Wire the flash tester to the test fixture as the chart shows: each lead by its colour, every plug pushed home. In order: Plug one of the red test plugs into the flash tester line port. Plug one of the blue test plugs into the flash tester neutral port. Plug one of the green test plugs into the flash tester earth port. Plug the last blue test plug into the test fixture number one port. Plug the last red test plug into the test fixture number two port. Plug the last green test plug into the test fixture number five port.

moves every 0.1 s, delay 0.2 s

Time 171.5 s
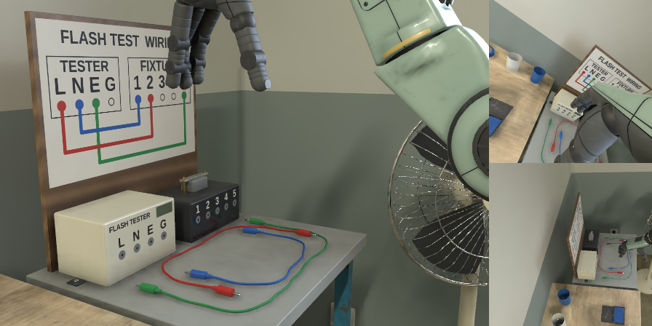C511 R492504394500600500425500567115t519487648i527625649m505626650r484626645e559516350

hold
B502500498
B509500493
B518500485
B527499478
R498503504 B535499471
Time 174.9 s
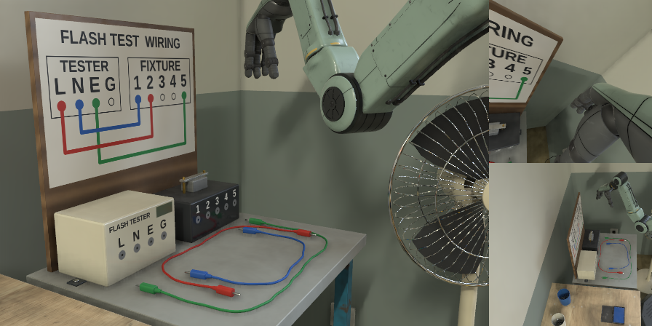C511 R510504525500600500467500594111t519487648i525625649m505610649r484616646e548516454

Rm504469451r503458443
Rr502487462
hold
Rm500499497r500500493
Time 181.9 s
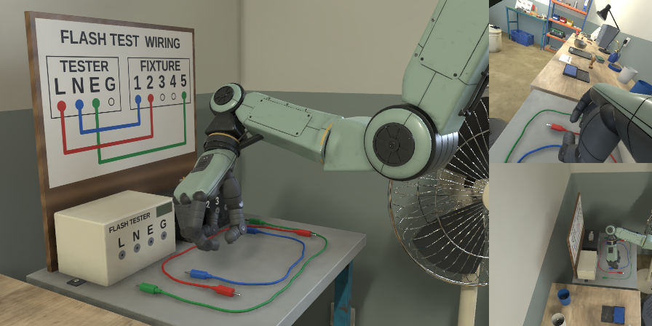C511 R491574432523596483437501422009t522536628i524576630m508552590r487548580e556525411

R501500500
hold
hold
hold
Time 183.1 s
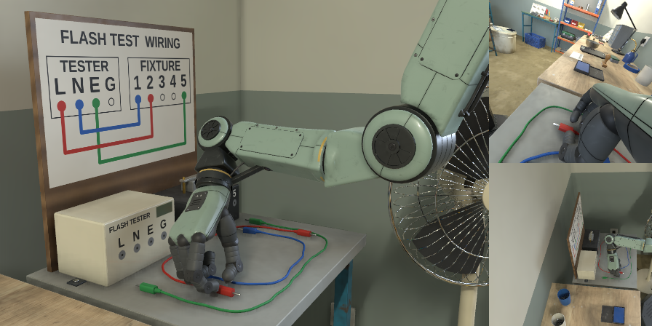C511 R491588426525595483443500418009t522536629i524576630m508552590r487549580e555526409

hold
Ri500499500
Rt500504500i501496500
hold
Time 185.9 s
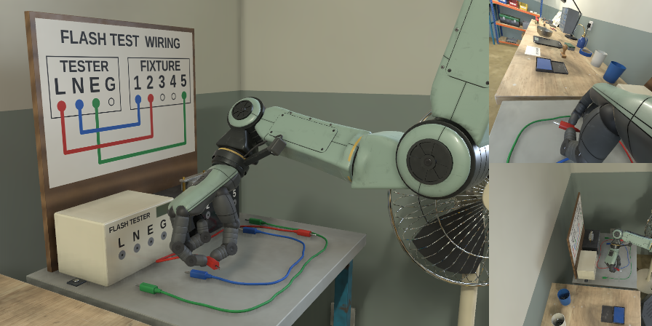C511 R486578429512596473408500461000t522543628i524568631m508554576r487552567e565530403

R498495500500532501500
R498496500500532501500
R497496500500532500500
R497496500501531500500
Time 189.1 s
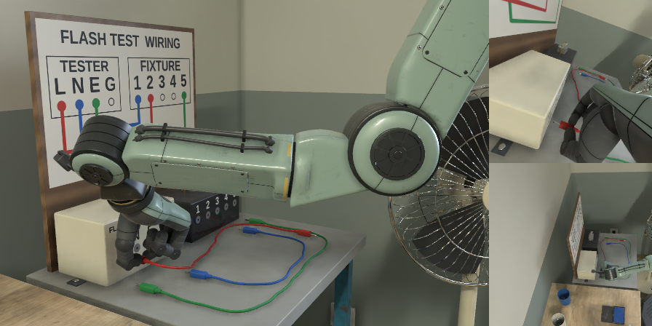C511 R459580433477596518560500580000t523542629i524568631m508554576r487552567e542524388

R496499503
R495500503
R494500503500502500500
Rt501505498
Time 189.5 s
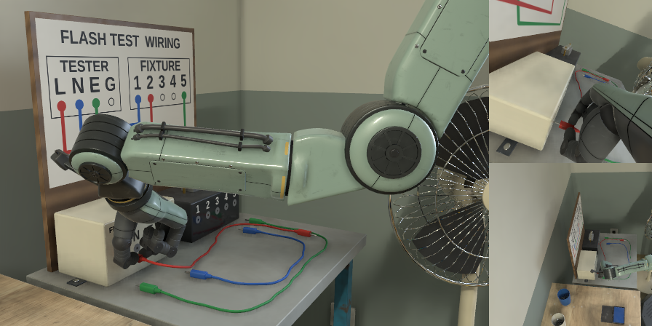C511 R457579434477596517558500582000t523542629i524568631m508554576r487552567e542524388

R497499501500501500500t502506497
R498500501t502507497i502492496
Rt502508496i502491495
Rt502510496i502489494
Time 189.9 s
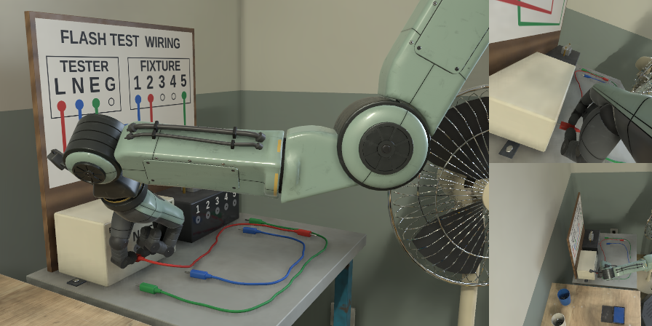C511 R456579435477596517560500580000t522543628i524568631m508554576r487552567e540522389

R496500501500501500500t503516492i503484490m500500501r500499501
R494500502500503500500t504520489i504480487
R493500504500504500500
R493500504500504500500t505521489i505479486m500500499
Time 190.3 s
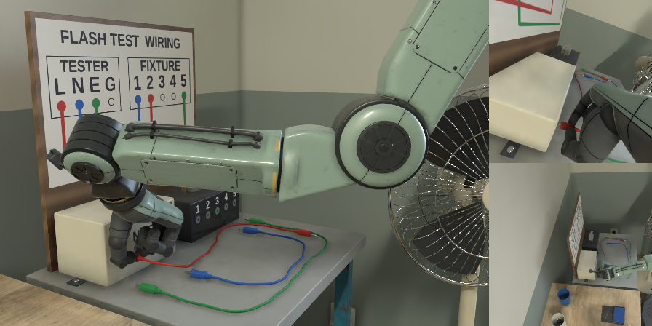C511 R455579435477596518561500580000t522543628i524568631m508554576r487551568e539522389

R491499505500504501500
R489499506500503500500
hold
R493499504t505520488r500501499
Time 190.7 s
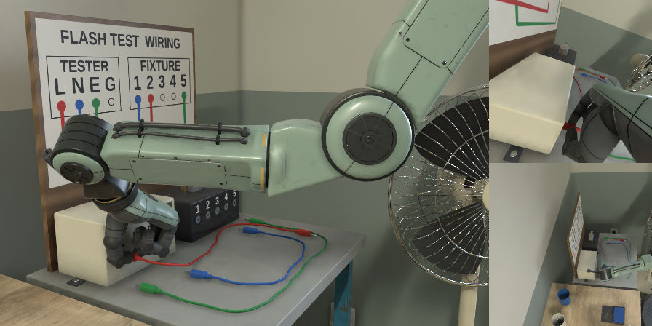C511 R454580435478596519565500576000t520544628i524568631m508554576r487551568e535520389

hold
hold
R499499502499494501500
R504499500499490501500
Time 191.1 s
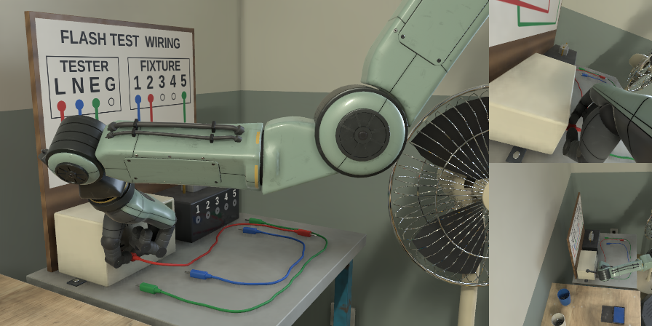C511 R453580436479596520566499575000t519544628i524568631m508554576r487552567e533519390

R504499500500493500500
R503499500
hold
hold
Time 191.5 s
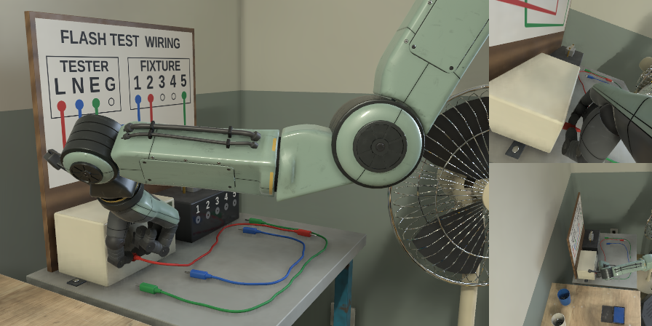C511 R454580436476596517558500582000t521544628i525567631m508554576r487552567e539522389

Rt502511495i502489494
Rt500499500i500499500
Ri500501500
hold
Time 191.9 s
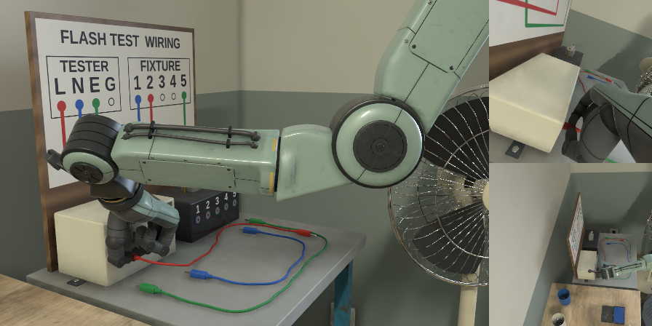C511 R454580436476596517558500582000t521543628i524567631m508554576r487552567e539522389

Rt500500499i500501499
hold
Rt500496500i499505500m500500501r500500501
Rt501493501i499509500m500499506r500498505
Ri499506500m500498509r500498506
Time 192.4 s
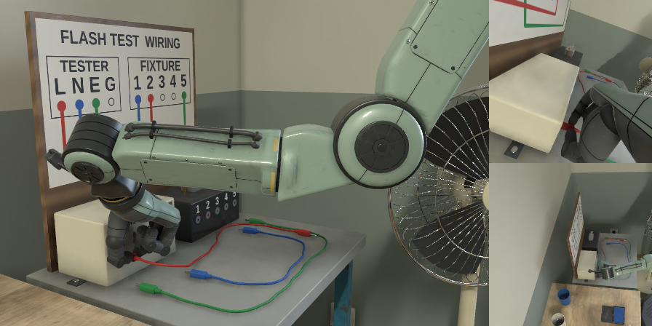C511 R454580436476596517558500582003t521540628i524570631m508554576r487552567e539522389

Rt501498500m500498509r500499506
Rt501502500i500499500m500500507r500499506
Rr500499506
Rm500501503r500499504
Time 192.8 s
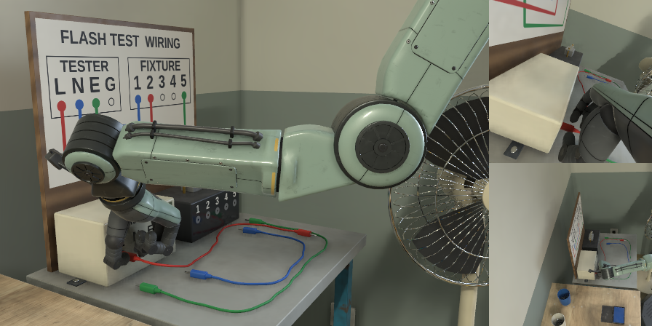C511 R454580436476596517558500582010t522535629i523576631m508551586r487550574e539522389

Rr500499502
hold
R502494499i500501500
R504485498
R513481497500498501500
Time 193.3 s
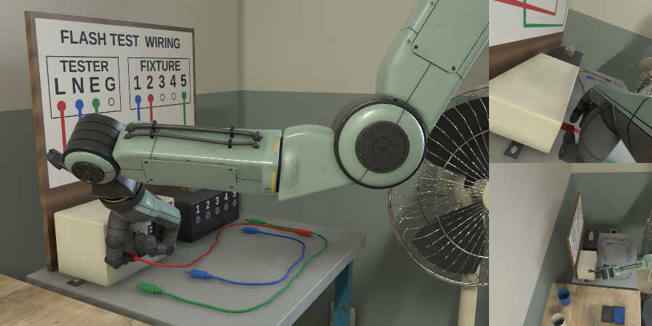C511 R454580436476596517558500582008t522537629i523576631m508552589r487548579e539522389

R525482497501495502500
R536489498503493503500
R542497501503492505500
R544503505503491506500
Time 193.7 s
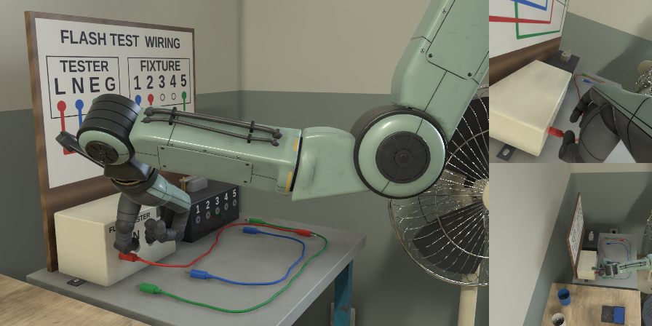C511 R460572434474595517555500584008t522537629i524577631m508553589r487548579e547526388

R544506507503491505500
R540507507503492505500
R531506506502494504500
R520504504502496503500
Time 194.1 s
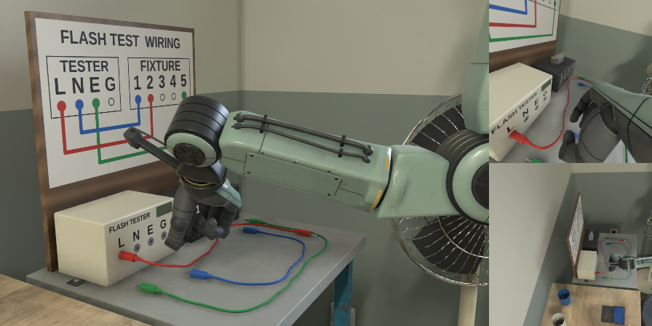C511 R479572436465592516543500590008t522537629i524577631m508553589r487548579e574532386

R509502502
hold
R499500500
hold
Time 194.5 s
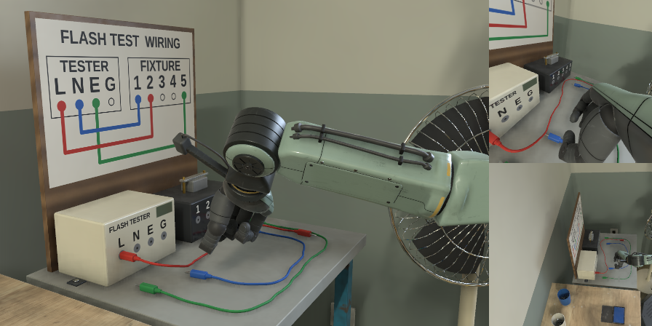C511 R488574438459590516537500593008t522537629i524577631m508553590r487548579e588533384

R498503500499500499500
R494511502498499496500
R490518504498499493500
R486521505497500491500
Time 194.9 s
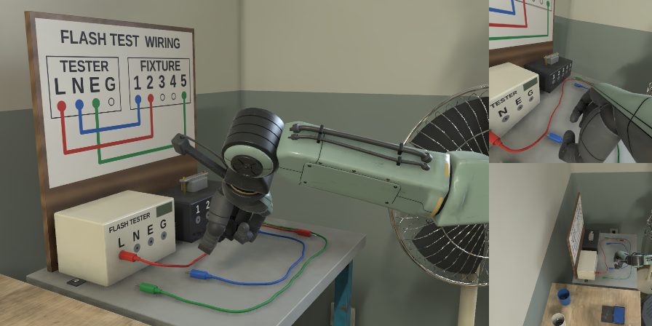C511 R487575438461591515537500593008t522537629i524577631m508553590r487548579e585533384

R488522505497500492500
R494518503498500495500
R499514500499500498500
R501512500
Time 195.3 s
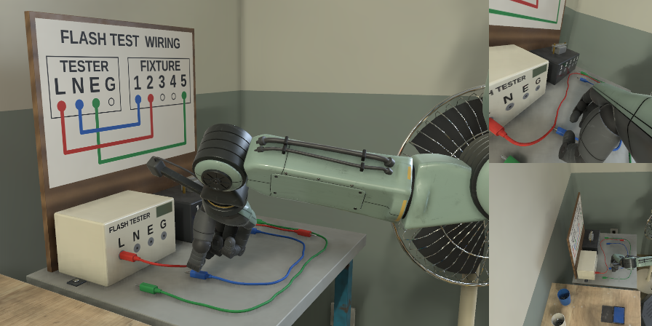C511 R483585440472595511536500593008t522537629i524577631m508553590r487548579e576533386

R501511500
hold
hold
Rt500499500
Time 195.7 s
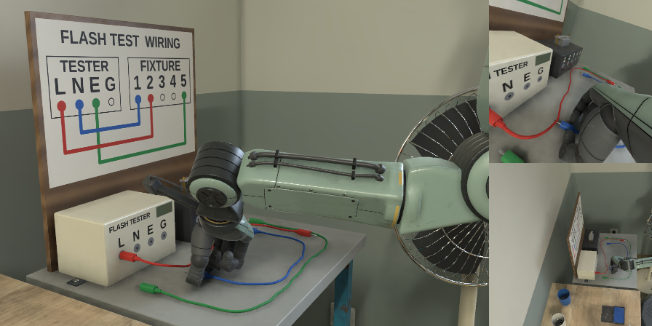C511 R483589440472595511536500593008t522537629i524577631m508553590r487548579e575533386

Rt500502500i501497500
Rt500504500i501495500
Ri501495500
Ri500495500
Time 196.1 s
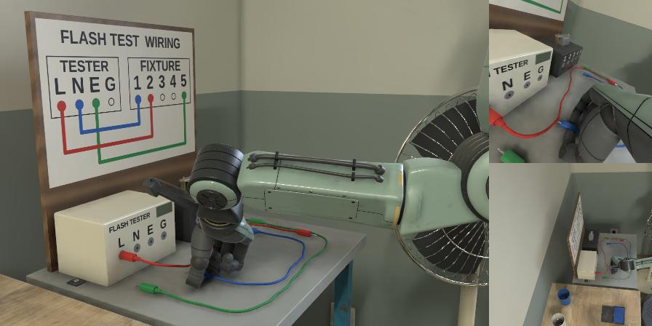C511 R483590440472595511536500593006t523538629i524575631m508553590r487548579e575533386

Rt500502500i500495500
Ri500495500
Rt500499499i500499499
Rt500501498i501497497m500500498r500500499
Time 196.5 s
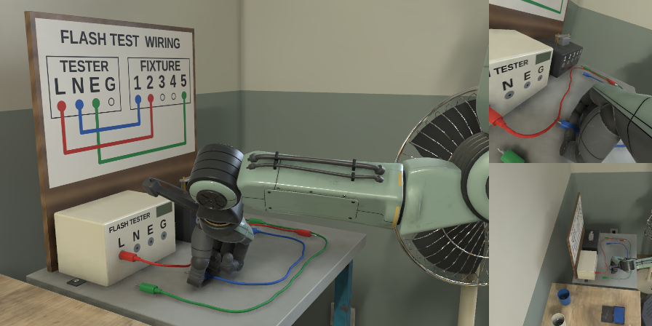C511 R483590440472595511536500593000t523541629i524569631m508553589r487548579e575533386

Rt500504498i501496497m500499496r500500496
Rt501505498
Rt501506498i501495498m500500496r500500496
Rm500500496r500500497
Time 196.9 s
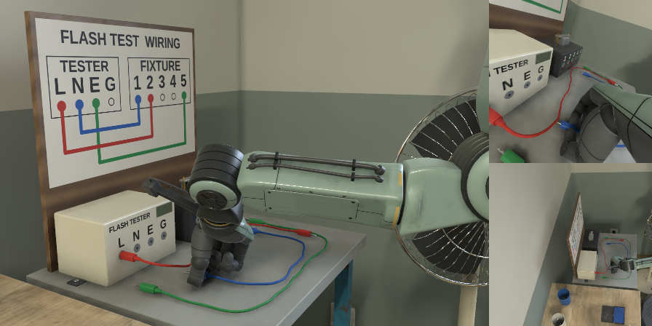C511 R483590440472595511536500593000t522541628i525568630m508552587r487548577e575533386

Rm500500496r500500497
Rm500500496r500501497
Rm500500496r500501497
R502499499t501508497i501493497m500500496r500501497
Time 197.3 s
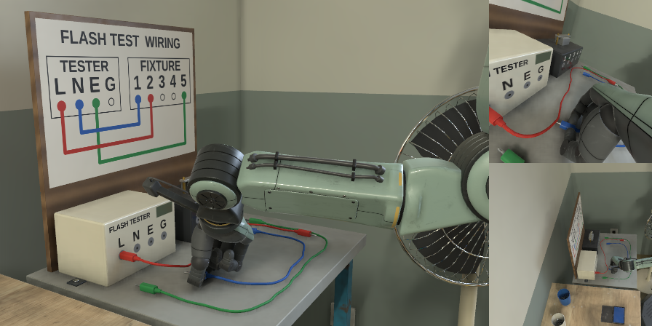C511 R483590440472595511536500593000t523542628i525568630m508552582r487548573e575533386

R506496497t501510496i501491496m500501497
R509490497499501500500i501490495r500501498
R508481498496503501500t501511496m500502499
R500475500492506502500i502489495m500501499r500502499
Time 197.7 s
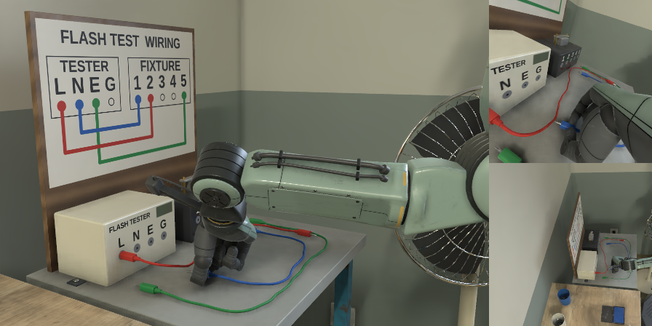C511 R485587439472596510537501593000t522542628i525567630m508553577r487550569e578533386

R487475501489508503500
R474480502488509504500
R464490503488510505500
R463498503488509504500
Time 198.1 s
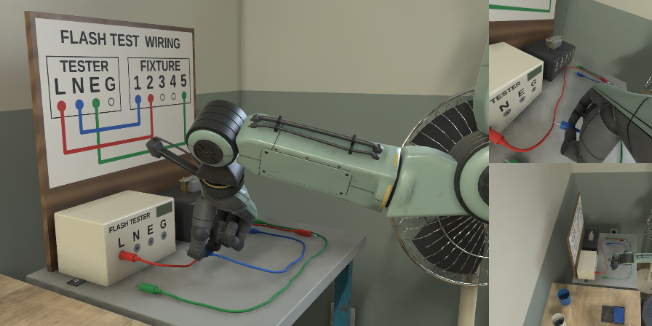C511 R482578438469595501545514588000t522543628i524567631m508554576r487552568e574532387

R468501502490507504500
R476503503494505503500
R485506504497503502500
R491507503
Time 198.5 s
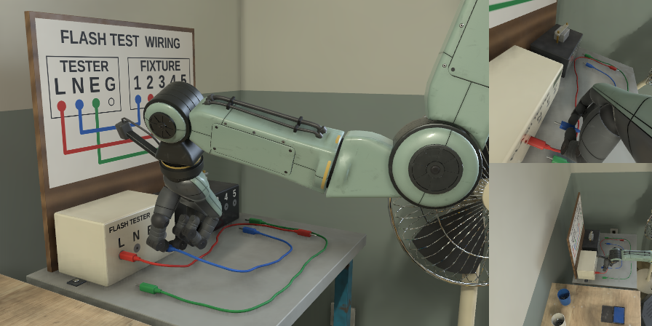C511 R466577439462592491554530578000t522543629i524567631m508554576r487552568e558529392

hold
R499501500
hold
hold
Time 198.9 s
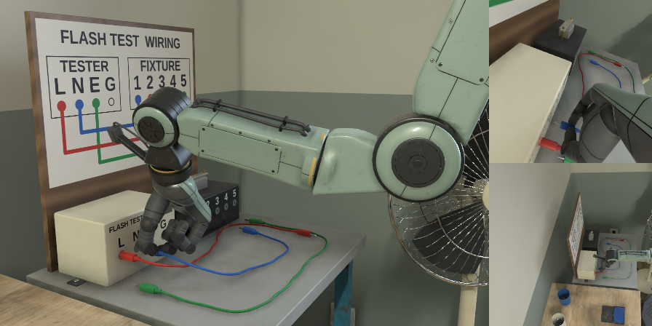C511 R463580440461591490555532577000t522543629i524567631m508554576r487552568e553528394

R499500502500499500500
R497500503
R495500503500499501500
R495499503
R495499503500501500500
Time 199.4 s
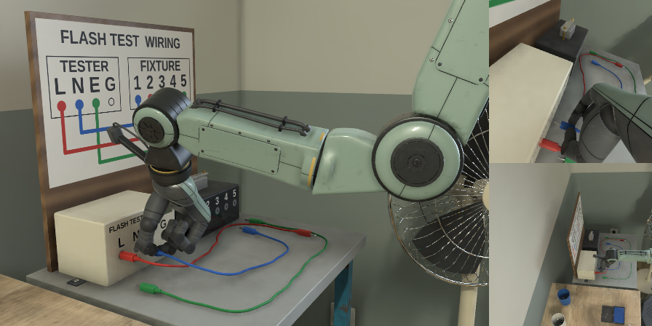C511 R462580441461591489555532577000t522543629i524567631m508554576r487552568e553527394

R495500503500503499500
R496500502
hold
hold
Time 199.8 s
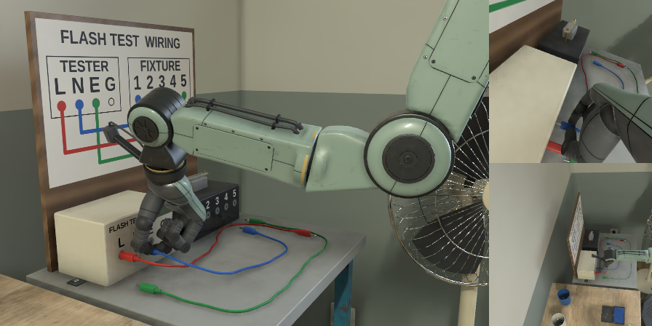C511 R460580442461591490556532576000t521543628i524567631m508554576r487552568e550526395

R496499502500502499500t504512494i503487492
R494499503499503499500t505519489i504481487
R492500503499504499500t505520488i504480486
R491500504500504499500t505521488i503479486
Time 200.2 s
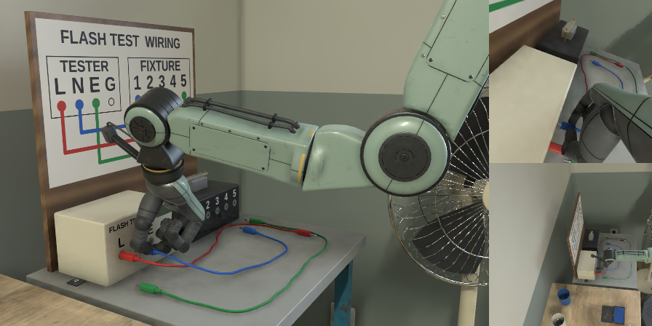C511 R460580442461592491557532575000t521543628i525567631m508554576r487552568e549526396

R490499505500503499500
R490499506
R491500506500501500500
hold
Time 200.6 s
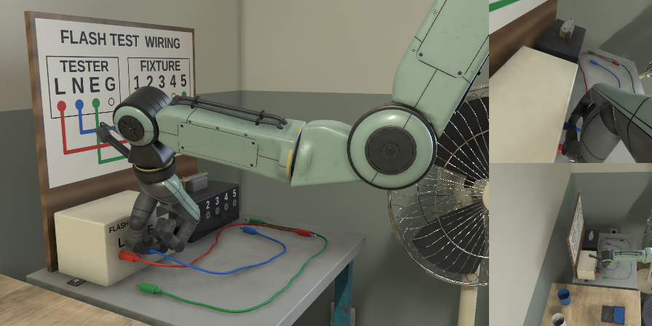C511 R458580443462592492562531572000t520543628i524567631m508554576r487552568e545524397

Rt505521489
hold
R494499504500499500500
R500499502501495502500
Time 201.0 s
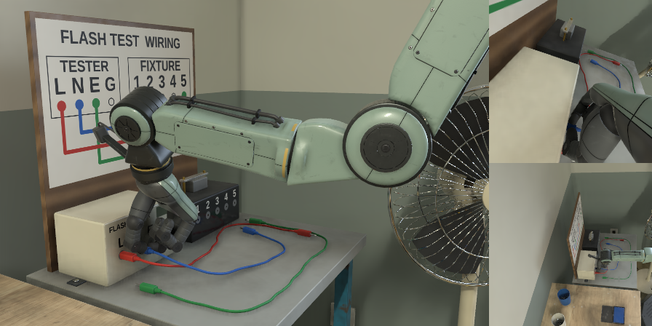C511 R457580443462592492562531572000t520543628i524567631m508554576r487552568e544524397

R504499500501491503500
R505499499501493502500
Rt504518490i504481488r499500499
R503499499500499500500t504520488i505479486
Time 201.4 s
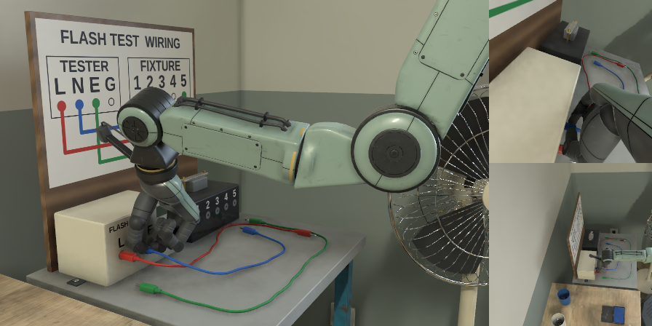C511 R458580443461591490556532576000t520544628i524567631m508554576r487552568e548526396

hold
hold
Rt503516492i504483490
Rt501506497i501494497
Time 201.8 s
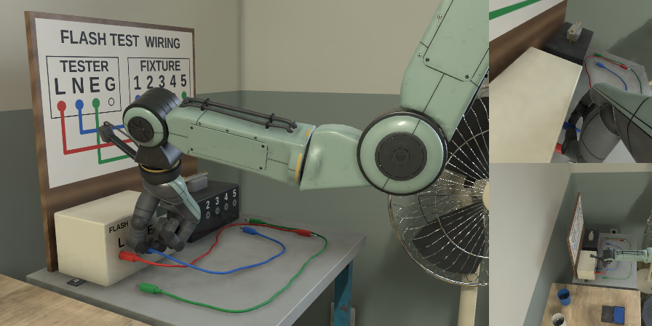C511 R458580443460591490554532578000t521544628i524567631m508554576r486552567e549526396

Rt500499500i500501500
hold
Rt500499500
Ri500500499
R501501500t500497499i500503499
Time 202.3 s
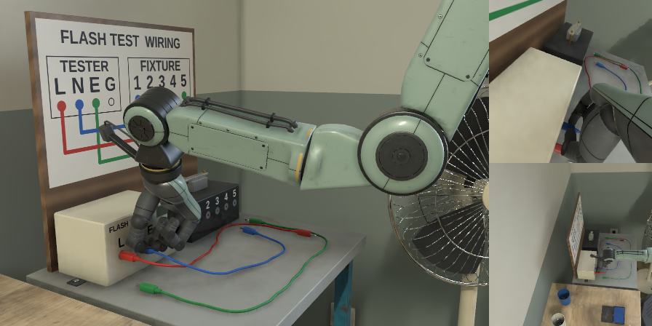C511 R458579443460591490554532578001t521542629i524569632m508554576r486552567e549526396

Rt500493500i499509499m500499504r500499504
Rt500492501i499507500m500499507r501497507
Rt500497501m500500507r501497508
Rt501501500i500499500m500500507r500498507
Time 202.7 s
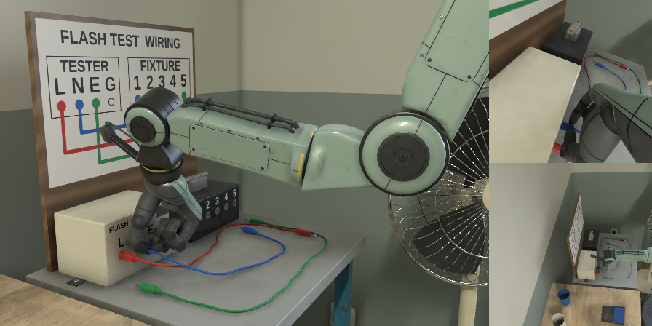C511 R459580443460591490554532578006t521538628i524573631m508554577r486551568e550526396

Rt501503500i500499500m500500506r500500505
Rm500499505r500500503
Rt500501500m500500502r500500502
Rm500500501
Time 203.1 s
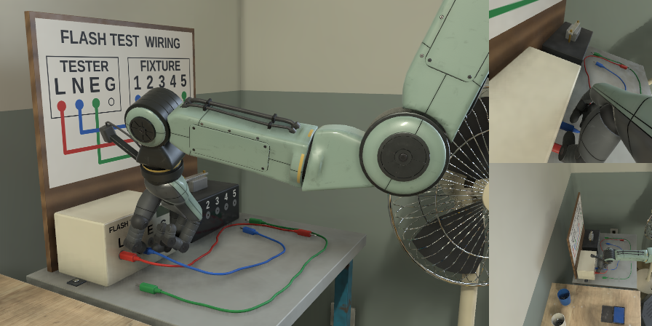C511 R459580443460591490554532578009t522536629i523576631m508553587r486549578e550526396

R501498500
R504490501
R508482500
R511484491505499499500
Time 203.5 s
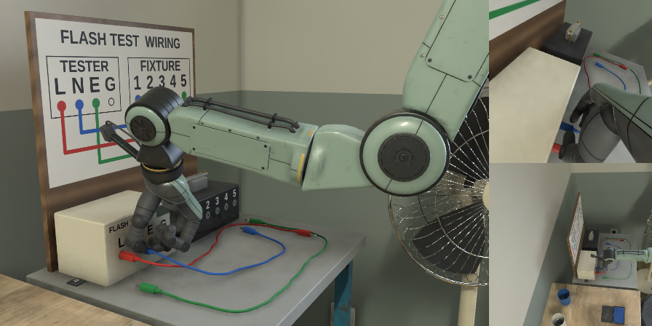C511 R459579443460591490554532578008t522537629i523576631m508552589r486548579e550526396

R512491480511497499500
R511497473514496499500
R510501471514497499500
R509503471514497499500
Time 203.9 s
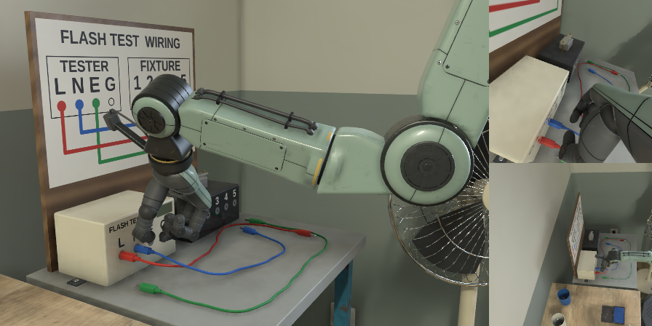C511 R464573436462592501551521583008t522537629i523576631m508552589r486548579e557529390

R508503473514496500500
R507502479511497500500
R505501486507498500500
R502501493504499500500
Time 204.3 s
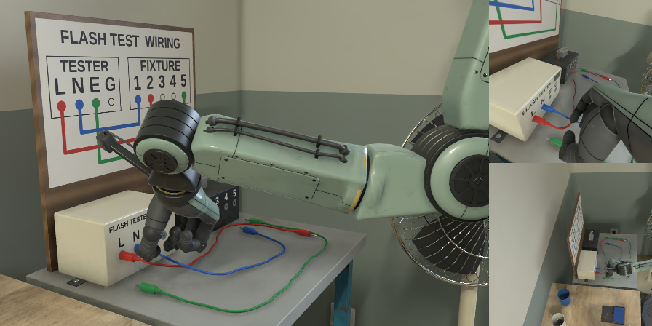C511 R468574426462591518547503588008t522537629i523576631m508552589r486548579e564531385

hold
hold
hold
R497510502498500497500
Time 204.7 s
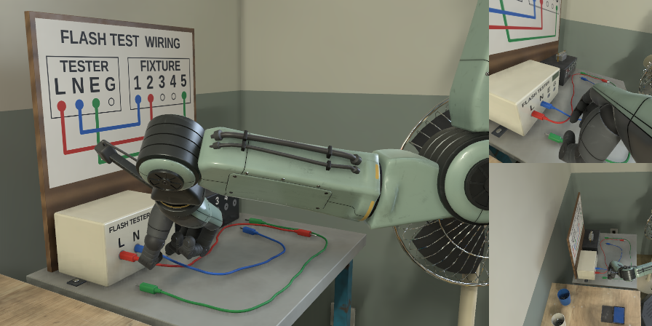C511 R469574424462590521547499588008t522537629i523576631m508552589r486548579e565531384

R494520503496500494500
R495525503496500492500
R497524502496500492500
R493517503497500495500
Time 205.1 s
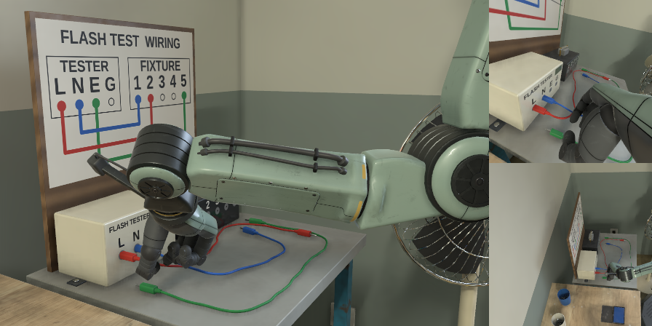C511 R467582425469594517547500588008t522537629i523576631m508552589r486548579e560530385

R490510505498500498500
R492509504
R497510502i500501500
R499506501500500500500i500501499
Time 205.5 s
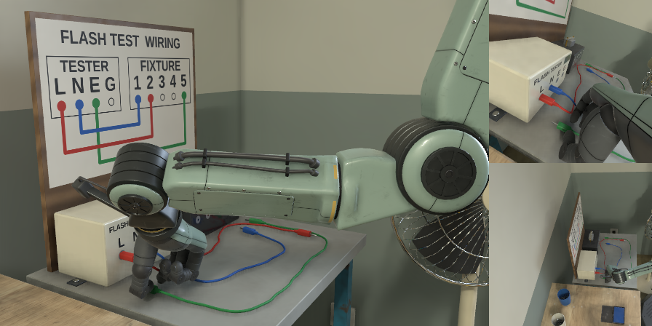C511 R464587426474595514547500588008t522537629i523576631m508552589r486548579e555529385

R500502500
hold
Rt500501500i500499500
Rt500504500i500496501
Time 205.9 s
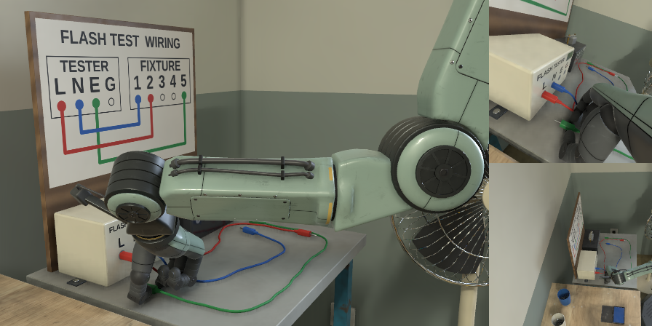C511 R464590426474595514547500588008t522537629i524577630m508552589r486548579e554528386

hold
Ri501495500
Rt500502500i501494500
Rt500502500
Rt500503500i501495500
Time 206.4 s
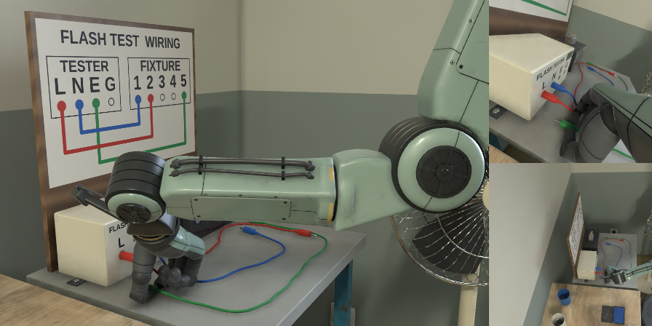C511 R464590426474595514547500588002t522541629i524572631m508552589r486548579e554528386

Rt500501499i500497498
Rt500504498i501495497m500500498r500500498
Rt500506497i501493496m500500496r500500496
hold
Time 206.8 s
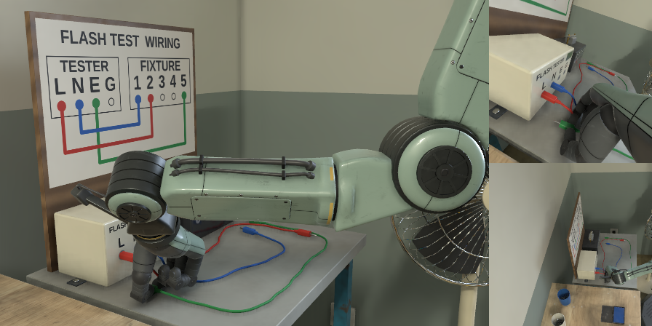C511 R464590426474595514547500588000t522542629i524569631m508553589r486548579e554528386

Rm500500496r500500496
Rm500500496r500500497
Rm500500496r500500497
Rm500500496r500501497
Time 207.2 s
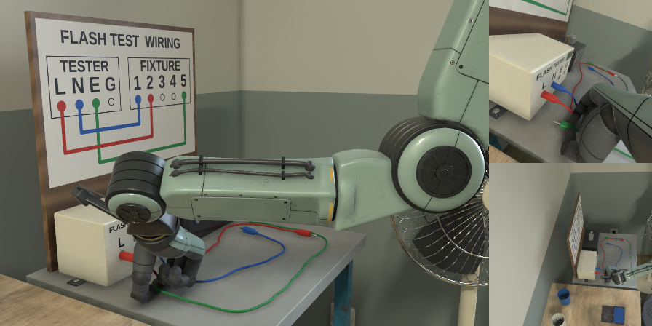C511 R464590426474595514547500588000t522542628i524568631m508553585r486548575e554528386

R500499500t501507497i501493497m500500496r500501497
R499494499t502510496i502490495m500500496r500501497
R499487499t502511495i502489494m500501497
R498479499497501501500r500501498
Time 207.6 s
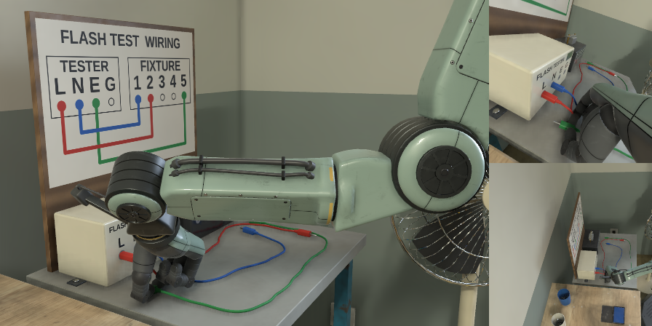C511 R464589426474595514547500588000t522542628i524568631m508553579r486549571e554528386

R500473501494503502500r500502498
R504472513490505504500
R509475528487506505500
R512485540486506506500
